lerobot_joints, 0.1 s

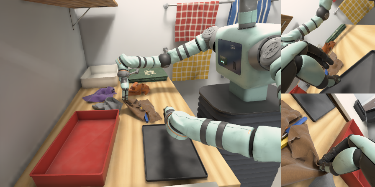R joints 65 29 -33 65 107 -93 -31, 600 -78 861, 8 1 -100, 1 100 1, 0, tips 11 33 105, 18 40 105, 3 41 105. L joints 39 67 -49 109 145 -46 -68, 411 131 843, 3 -50 -86, -4 86 -50, 24, tips 12 -21 104, 18 -58 105, 4 -58 105. Torso joints 210. Base. Camera 551 714 1258, -4 -90 -43, -100 7 -5
{"right_j1.pos": 65.0, "right_j2.pos": 28.5, "right_j3.pos": -32.6, "right_j4.pos": 65.4, "right_j5.pos": 106.9, "right_j6.pos": -92.6, "right_j7.pos": -30.9, "right_grip.pos": 0, "right_thumb_x.pos": 10.9, "right_thumb_y.pos": 33.5, "right_thumb_z.pos": 104.7, "right_index_x.pos": 18.4, "right_index_y.pos": 39.7, "right_index_z.pos": 104.7, "right_middle_x.pos": 2.7, "right_middle_y.pos": 41.0, "right_middle_z.pos": 105.1, "left_j1.pos": 38.9, "left_j2.pos": 66.8, "left_j3.pos": -49.3, "left_j4.pos": 109.3, "left_j5.pos": 145.0, "left_j6.pos": -45.6, "left_j7.pos": -68.4, "left_grip.pos": 30, "left_thumb_x.pos": 12.5, "left_thumb_y.pos": -21.0, "left_thumb_z.pos": 104.3, "left_index_x.pos": 17.5, "left_index_y.pos": -57.8, "left_index_z.pos": 105.2, "left_middle_x.pos": 3.5, "left_middle_y.pos": -57.9, "left_middle_z.pos": 105.1, "t1.pos": 209.6, "forward.pos": 0.0, "left.pos": 0.0, "turn_left.pos": 0.0}

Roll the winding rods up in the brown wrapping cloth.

{"right_j1.pos": 64.6, "right_j2.pos": 30.1, "right_j3.pos": -32.8, "right_j4.pos": 69.2, "right_j5.pos": 108.6, "right_j6.pos": -94.0, "right_j7.pos": -27.3, "right_grip.pos": 0, "right_thumb_x.pos": 16.3, "right_thumb_y.pos": 61.9, "right_thumb_z.pos": 90.3, "right_index_x.pos": 14.8, "right_index_y.pos": 22.1, "right_index_z.pos": 95.6, "right_middle_x.pos": 4.4, "right_middle_y.pos": 30.9, "right_middle_z.pos": 99.4, "left_j1.pos": 38.9, "left_j2.pos": 66.8, "left_j3.pos": -49.3, "left_j4.pos": 109.3, "left_j5.pos": 144.9, "left_j6.pos": -45.5, "left_j7.pos": -68.4, "left_grip.pos": 30, "left_thumb_x.pos": 13.2, "left_thumb_y.pos": -20.8, "left_thumb_z.pos": 104.0, "left_index_x.pos": 17.1, "left_index_y.pos": -58.0, "left_index_z.pos": 105.1, "left_middle_x.pos": 3.6, "left_middle_y.pos": -58.0, "left_middle_z.pos": 105.0, "t1.pos": 209.6, "forward.pos": -0.1, "left.pos": 0.1, "turn_left.pos": 0.0}
